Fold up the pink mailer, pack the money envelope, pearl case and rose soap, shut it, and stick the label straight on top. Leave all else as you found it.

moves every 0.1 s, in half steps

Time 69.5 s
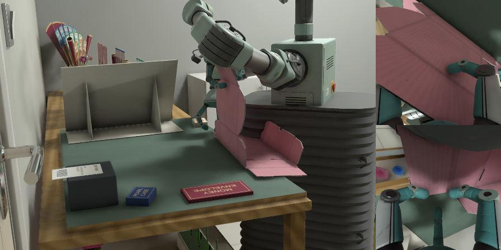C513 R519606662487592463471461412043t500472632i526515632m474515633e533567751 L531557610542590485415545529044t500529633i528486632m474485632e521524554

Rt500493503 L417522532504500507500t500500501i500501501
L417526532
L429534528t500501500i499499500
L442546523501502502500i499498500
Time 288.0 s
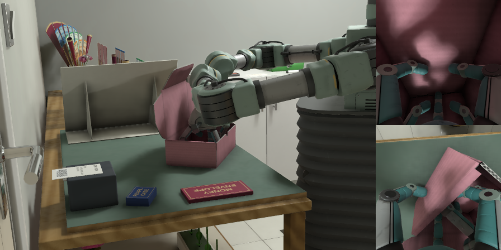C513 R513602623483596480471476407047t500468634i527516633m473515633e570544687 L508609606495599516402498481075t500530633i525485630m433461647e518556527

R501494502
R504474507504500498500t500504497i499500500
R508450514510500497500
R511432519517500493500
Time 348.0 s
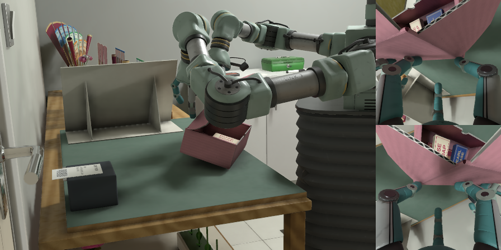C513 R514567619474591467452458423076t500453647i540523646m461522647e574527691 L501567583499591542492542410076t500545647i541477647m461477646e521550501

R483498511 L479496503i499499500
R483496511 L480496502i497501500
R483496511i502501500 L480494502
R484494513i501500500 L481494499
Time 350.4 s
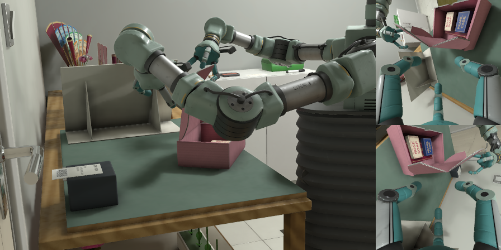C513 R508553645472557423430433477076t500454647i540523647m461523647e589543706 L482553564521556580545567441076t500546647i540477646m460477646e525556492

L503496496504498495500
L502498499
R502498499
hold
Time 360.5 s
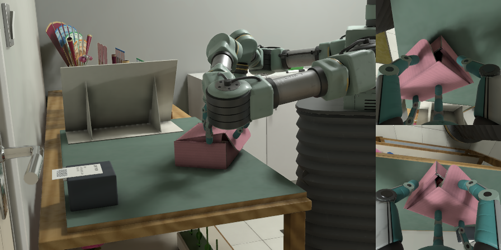C513 R531587614484598492489490401089t500448647i545526647m454526646e566548681 L518587575492598516451510413087t500551647i545474647m454474647e522551499

R506516499499494487500m501500500 L506518499491506489500
R508516498500498488500 L507516501492502490500i500500499
R506516499 L507516501494500494500i499500500
R506514499502500495500 L507514501495500496500m503500500
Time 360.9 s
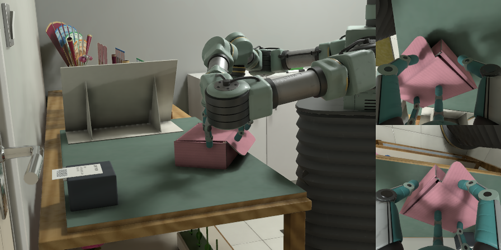C513 R531589614490599491491490401090t500448647i545526647m453526646e566549680 L518589574497599513450510414089t500552647i545474646m453475646e521551500

Rm503500501
Rm505501501 Lm505499501
Lm506499501
Rm506501502
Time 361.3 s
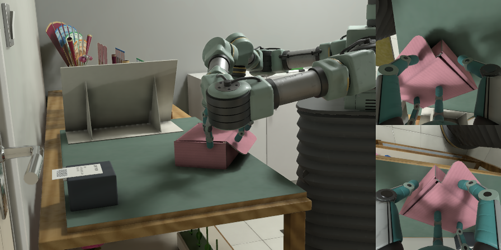C513 R531590614489599491491490401090t500448647i545526647m452526645e566550681 L519590574497599514450510414089t500552647i545474647m452474645e521552500

Rm506501502 Lm507499502
R506500506500500496500t500508500i493496500m510496501 L502500492497500495500t500492500i493504500m510503501
R511482519497502495500t500512500i490494500m512495501 L497482479500498496500t500488500i490506500m513505501
R514464529488506500500i491495500 L495464471508496493500m512505501
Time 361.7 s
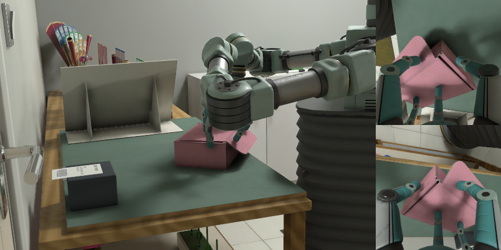C513 R532589615490599490490489401080t500455647i540523647m455526647e566550681 L518589574498599514450511414079t500545647i540477647m455474646e522552499

R515444531478510505500i495497500m510494500 L495444471520490491500i496503500m511506500
R514434525467514511500t500504499i495497499m503498499 L498432476531486490500t500496499i496503499m502502499
R512432521462516514500t500507499i491495498m506496499 L498432480540482489500t500493499i491505498m505503499
R510434518460518515500t500500501i499500500m501499500 L498434480542482488500t500501500i499500500m501501500
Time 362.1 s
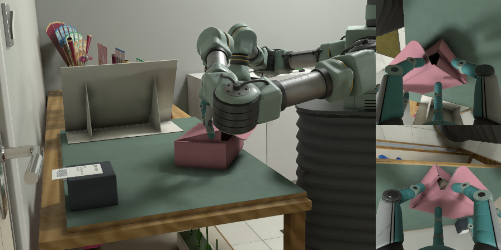C513 R533580619484596476485474405061t500462646i532519646m465520646e573552689 L517580570501596528457526414061t500537646i533481646m465480646e525552490

R508434518460518515500t500498501i502501501 L498436483543482490500t500503501
R508446514466516512500i504502501 L498444485535486492500
R506464511 L500464491522490495500t500501500
Li501500500
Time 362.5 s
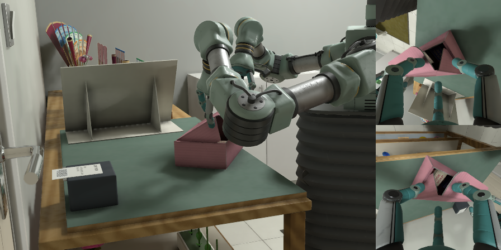C513 R534571621475588460479454414063t500460647i534520647m466520646e579557695 L517571567503588547466545418063t500540647i534480646m466480646e530556482

hold
hold
L503498501
R502498499500498500500t500496500i503502500m497502500 L503498501499502498500t500504500i504498500m496498500
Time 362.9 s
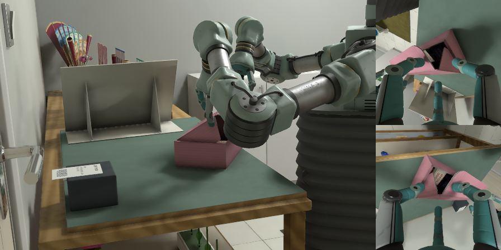C513 R534570621474588459479454414064t500460647i534520647m466520646e579557695 L517570567503587549467547418064t500540647i535480646m465480646e530556482

R499502498493492495500t500494500i506503500m494503500 L502500504501508490500t500506500i505497500m495497500
R497504495483484486500i505503500m495503500 L500504509505516479500
R494508494478480480500 L500508512507522471500
R493508492474476478500 L498510513508524468500
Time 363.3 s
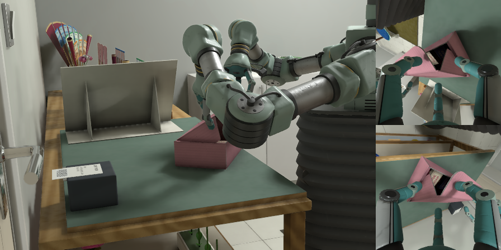C513 R533571620484585450482448417075t500455647i539523647m461523646e579560694 L517571569517585550466552422074t500546646i539478646m461477646e530557484

R492508493474476478500 L500508512508524468500
R493510492474476478500 L500508512508524468500
R492510490475478480500 L500508512508524468500
R494510489477478479500 L500508512506522469500
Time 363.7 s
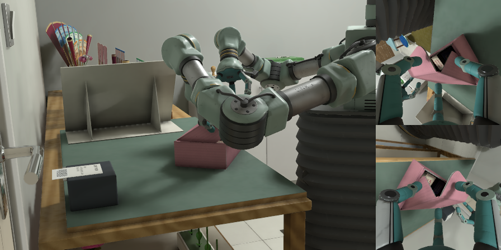C513 R532573618502578437486438423075t500455647i540523647m460523646e579564692 L517573570539578549466562429075t500546646i539477646m461477646e528559488

R493506488487484484500 L502506517502516478500
R493502483498492488500 L506502519496508489500
R496498480506498494500 L508500523490502499500
R495498478511500494500 L508498523488500502500
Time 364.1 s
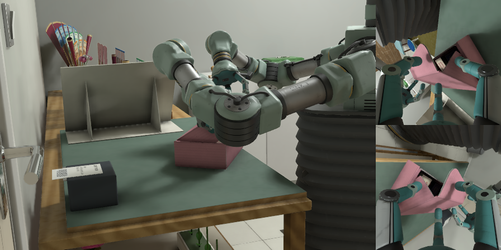C513 R531574615511576436485437424075t500455647i540523647m460523646e575563688 L517574573547576545467563429075t500546646i539477646m461477646e525558493

R495500478511502496500 L509498525489498504500
R493498479511502496500 L509498525489498504500
R493500479511502496500 L508498523488498502500
R495498478511502496500 L508498523488498502500
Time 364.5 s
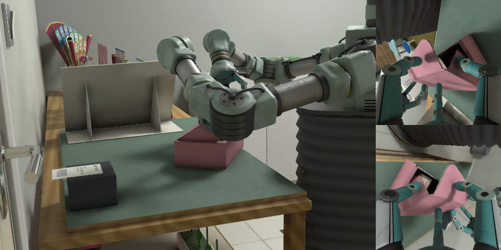C513 R530574612513580441483443420076t500453647i540523647m460523646e572560685 L518574577545580540467557425076t500547647i539477646m461477646e523557497

R494498481515504498500 L507498521488496507500
R495498487519508501500t500501499 L504498516486492512500t500498500e490490524
R497496490523512504500 L505498513484490516500e491488521
R498498492523512505500t500502499 L503496510483488519500t500497500e491486521
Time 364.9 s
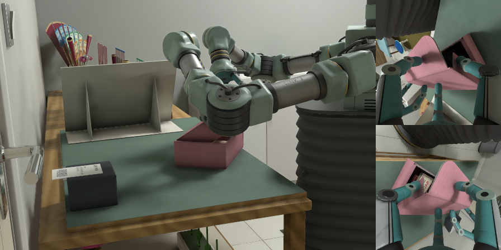C513 R529574610510586449479452415077t500452646i540523647m460523646e568556682 L519574579539585535467548419076t500548647i539477646m461477646e522555501

R496496493525514504500t500503500 L503496510483486519500e492484518
R496498493525514504500t500504500 L501498511483486519500t500496500e492482518
R494498494524514503500e481476478 L501498511482484517500
R495500496524516503500t500504500e481474478 L500500509481484515500
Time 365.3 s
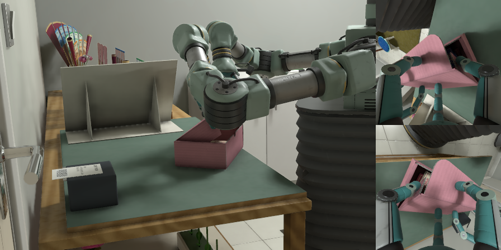C513 R528574609505592461473464411077t500452646i540523647m460523646e566551680 L518574580527592528469536412076t500548647i540477646m461477646e520552503

R495498496523516501500t500505500 L499500510481484515500t500495499
R495498496524516503500 L498500508481484515500i500499500
R495500496522518502500 L498498508483482514500
R495500498522520502500t500505500 L498500508484480513500t500496500
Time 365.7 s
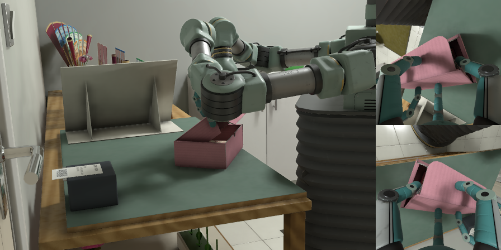C513 R526575609502596473464476410077t500453647i540523647m460523646e563546677 L517575581517596521476525406076t500546646i540477646m461477646e519548506

R495502498519522501500 L498500508484478513500t500496500
R495502498517522502500 L497502506486478512500
R493502499515522503500 L496500505489476513500
R494500501513524507500t500504499i498501500 L495500503493476513500t500495500i499499501
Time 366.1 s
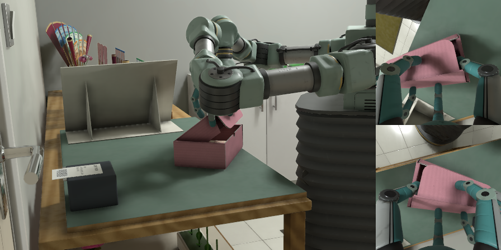C513 R525575609498599483453484413076t500454647i541522647m460523646e561543675 L516575582509598515486516402076t500546647i541478646m461477646e518545509

R495500503512524509500 L495498503496474514500
R497498504510524510500i497502500 L496498502499476514500i498499501
R499498503507518508500 L498498501499482510500
Ri497503499 L499498503499490507500i497498500
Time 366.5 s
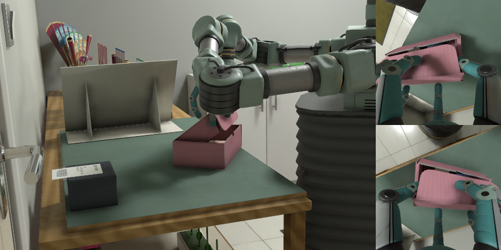C513 R524575610492599489445486418076t500455646i541522647m460523646e561542674 L515575582501599514496515401075t500545647i541478647m461477646e518545509

Ri497503500 Lt500497499
Ri497503500
Ri497503500 Lt500498499i497497499
Rt500502500
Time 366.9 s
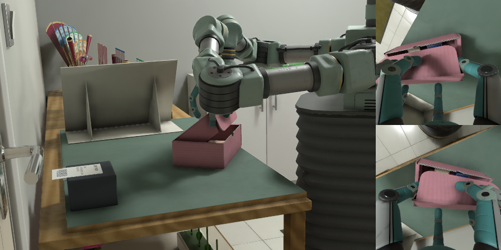C513 R524576610491599489444486419075t500455646i540523646m460523646e561542674 L514575582499599514498514401075t500545646i540478647m461477646e518545509

Li497497500
L503498501t500498500
Rt500502500
Ri499501500m503498500 Lt500499500i498498500m503502500
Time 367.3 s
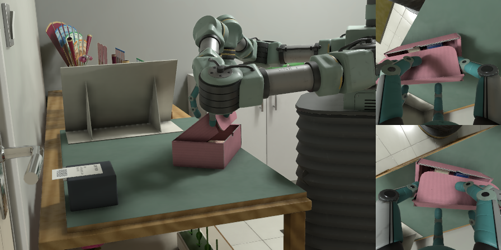C513 R524576610491599489444486419075t500455647i539523646m460523646e561542674 L515575582499599514498514401075t500546647i540477647m461477646e518545509

R502498499501496497500t500508499i491495499m509495499 L504498503496504497500t500492499i490505499m509505499
R502498499503490494500t500517496i480488495m520489495 L504500503494510497500t500483496i480512495m520511495
R502500499504484491500t500524494i472483491m526485491 L504500503490514494500t500476494i471517491m526515491
R502500499505482488500t500517496i481490495m518490494 L504502503488516495500t500483496i480510494m518510494
